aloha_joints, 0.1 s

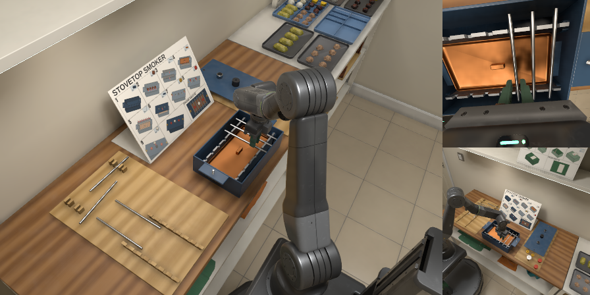R joints 38 37 87 0 56 -36, 405 -357 83, 0 0 -100, -4 -100 0, 17. Torso joints 396. Base. Camera 95 477 1036, 31 -58 -75, -84 -54 7
[0.670, 0.647, 1.514, -0.002, 0.979, -0.630, 0.15, 0.396, 0.000, 0.000, 0.000]

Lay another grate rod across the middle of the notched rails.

[0.629, 0.595, 1.500, -0.002, 1.046, -0.501, 0.22, 0.396, 0.000, 0.000, 0.000]
